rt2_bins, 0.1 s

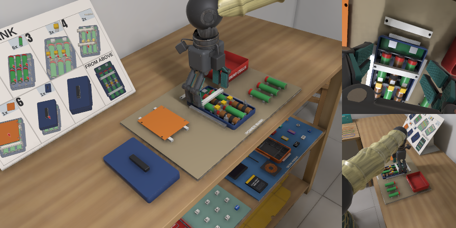R 725 211 41, 0 -1 -100, 34 -94 1, 98. Camera 103 533 556, 73 -24 -64, -39 -92 -9

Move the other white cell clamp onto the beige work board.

0 128 128 128 128 128 128 65
